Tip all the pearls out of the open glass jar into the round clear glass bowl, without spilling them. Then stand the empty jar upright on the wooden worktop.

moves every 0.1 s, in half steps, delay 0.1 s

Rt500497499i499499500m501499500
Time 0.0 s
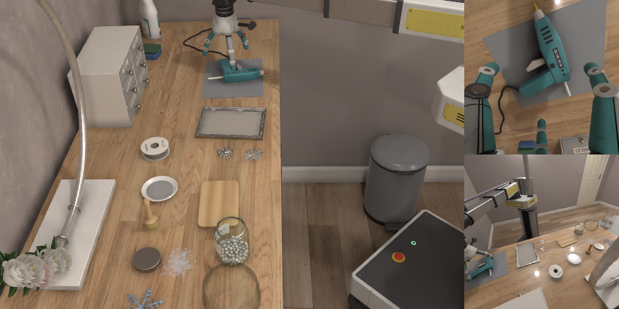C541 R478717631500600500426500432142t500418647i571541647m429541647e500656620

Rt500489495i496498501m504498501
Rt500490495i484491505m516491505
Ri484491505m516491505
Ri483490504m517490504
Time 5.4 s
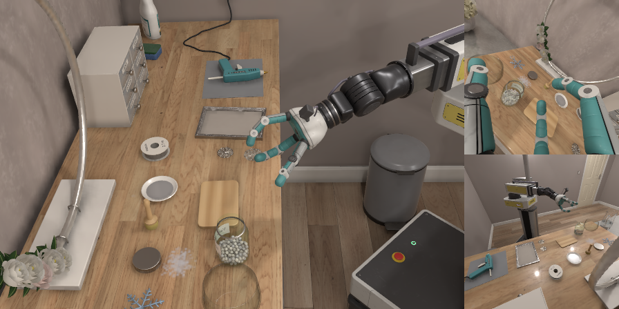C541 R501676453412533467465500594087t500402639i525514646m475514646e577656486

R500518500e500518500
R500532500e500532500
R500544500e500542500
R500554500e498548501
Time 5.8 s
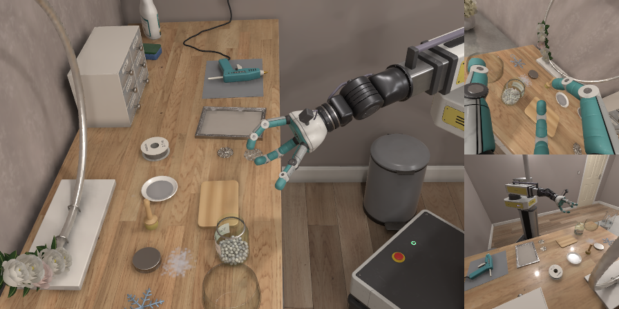C541 R501680453412533467465500594087t500402639i525514646m475514646e577661486

R500560500e497548499
R500558500e498548501
R501554502e500548500
R501554502e500548500
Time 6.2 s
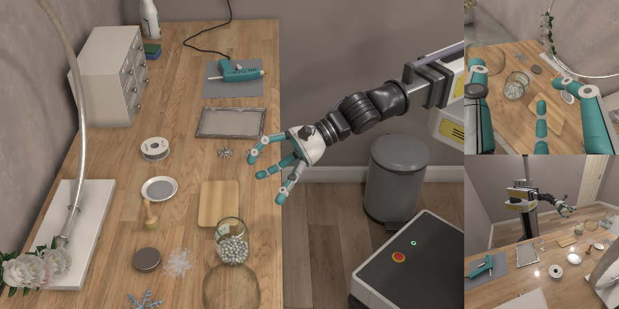C541 R501690453412534467465500594087t500402639i525514646m475514646e576669486

R500552500e500548500
R500554500e497548499
R500552500e500548500
R500554500e500548500
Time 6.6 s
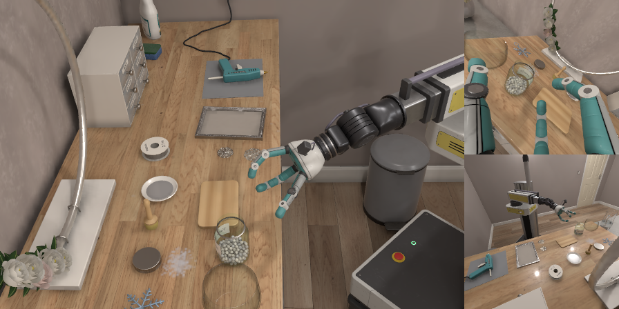C541 R501701453412534467465500594087t500402639i525514646m475514646e576681486

R500552500e500548500
R500552500e500548500
R500552500e500548500
R500554500e500548500
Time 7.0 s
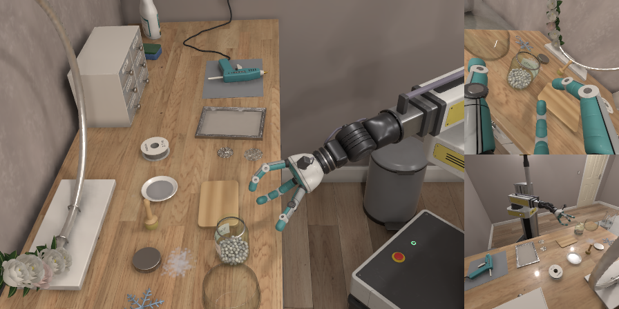C541 R501710453412534467465500594087t500402639i525514646m475514646e576689486

R500548500e500548500
R500538500e503546501
R500524500e503532501
R500510500e503514501
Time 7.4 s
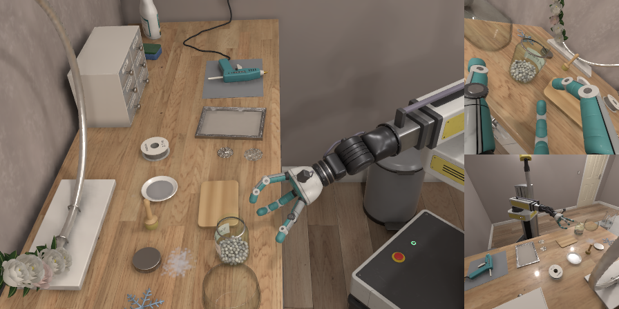C541 R501719453412533467465500594087t500402639i525514646m475514646e577699486

hold
hold
hold
hold
R492502497
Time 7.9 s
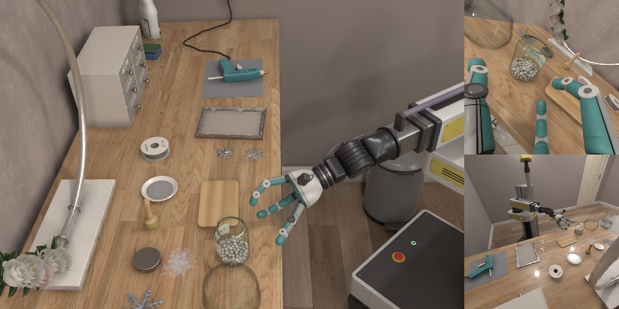C541 R501720453412533467465500594087t500402639i525514646m475514646e577700486

R484504494
R468506487501500497500
R458508483
R451506478502500495500
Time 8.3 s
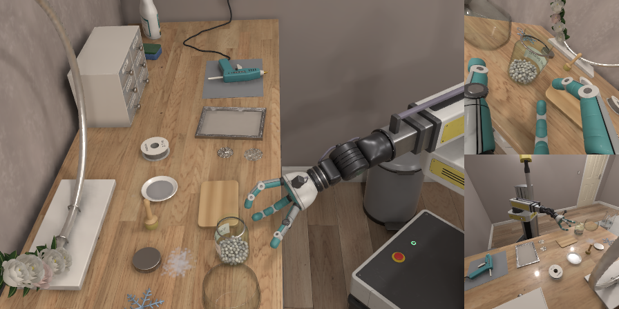C541 R496721451412534467465500594087t500402639i525514646m475514646e571700484

R451508478
R453504477501500497500
R454506479501500497500
R460504478
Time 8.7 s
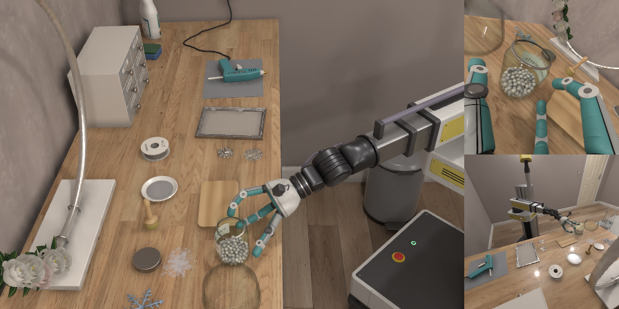C541 R486723446413536467465500594087t500402639i525514646m475514646e561700479

R469502483
R482500488
R491500493
hold
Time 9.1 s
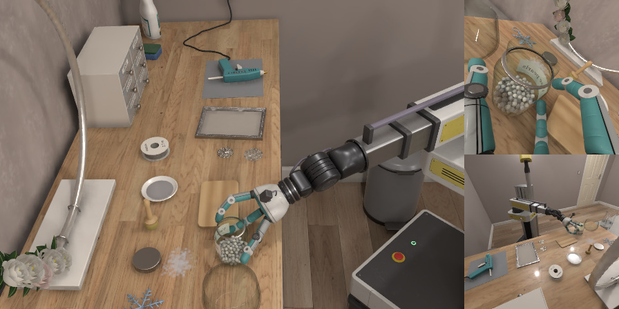C541 R481723444413537467465500594087t500402639i525514646m475514646e556700476

hold
hold
Rt500510505i495497501m505497501
Rt500506503
Rt500520509i495497501m505497501
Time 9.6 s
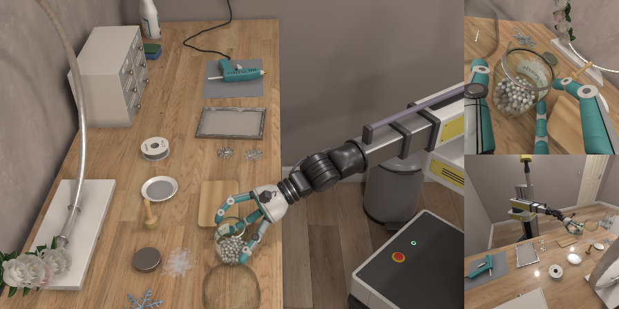C541 R481723444413537467465500594078t500409643i522512647m478512647e556700476

Rt500521508i495497501m505497501
Rt500521507i495497501m505497501
Rt500522506i495497501
Rt500522505i495496501m503493501
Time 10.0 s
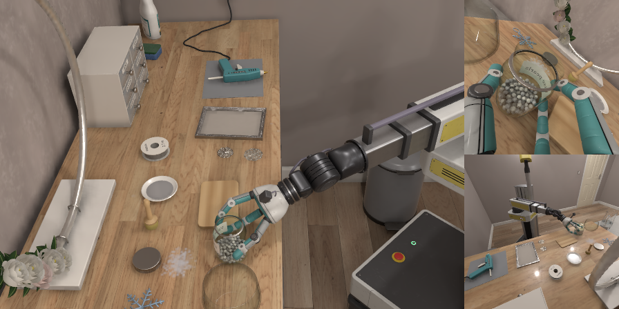C541 R481723444413537467465500594066t500424649i520512650m481515650e556700476

Rt500523504i496495501m501490501
R498500501t500523503i495490498m502487499
Rt500524503m503486498
Rt500524502
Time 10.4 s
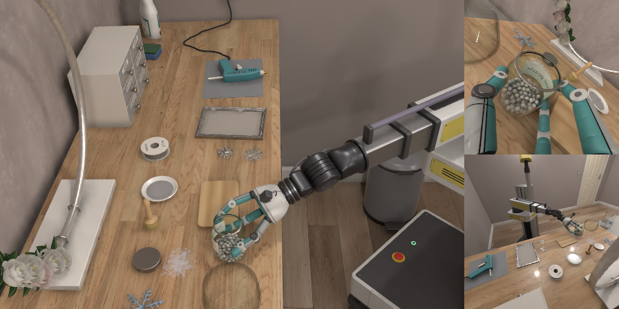C541 R482723443413537467465500594065t500431651i520516652m481518652e556700476

hold
hold
R497498499503500501500
R498492496504500505500
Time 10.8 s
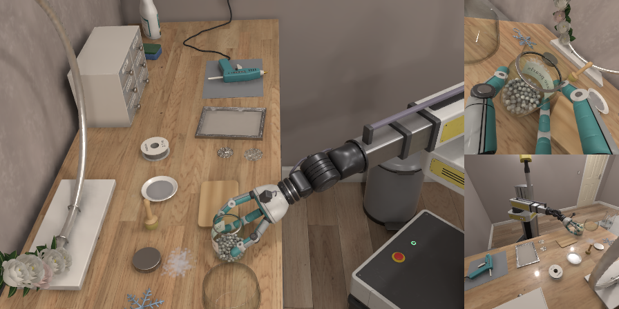C541 R481723443413537467465500594064t500433651i520517652m481519652e556700475

R497480493508500514500
R495466489511500521500
R491454484519498529500
R486446478524496535500
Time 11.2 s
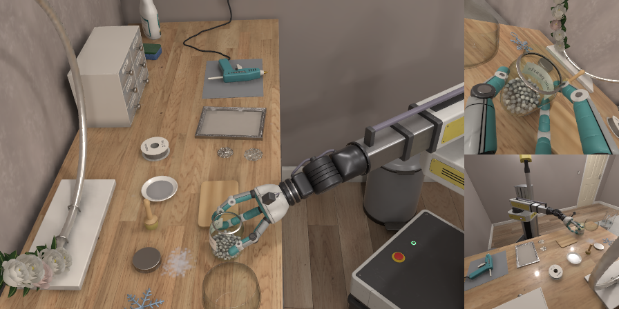C541 R480717442409527470465487593064t500433651i519518652m480519653e557700473

R483446475528496536500
R483450475532496534500
R482456477536496532500
R483460477537498530500
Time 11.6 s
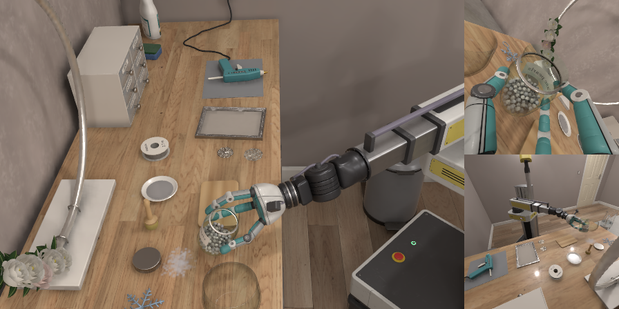C541 R476707437405511471469459586064t500433651i519518652m480519653e555700467

R485462476537498530500
R486464473538500527500
R487464475538500527500
R487464475538502527500
